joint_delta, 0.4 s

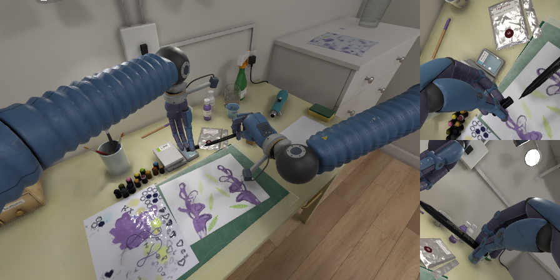R joints 113 64 -117 136 0 -84 104, 702 -317 886, 68 -17 -71, 69 -17 70, 6, tips 15 29 144, 23 50 142, 6 51 143, -10 44 138. L joints 110 5 -99 72 101 -84 51, 753 -171 883, -56 14 -82, -79 20 57, 12, tips 15 -28 144, 23 -55 142, 6 -55 142, -10 -50 137. Torso joints 225. Camera 364 48 1313, 59 -44 -68, -61 -79 -1

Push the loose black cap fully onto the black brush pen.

R500500500500500500500494t501514499i499495498m500495498r500501500 L481522527521512533497488t501492500i499504499m500502499r500500500
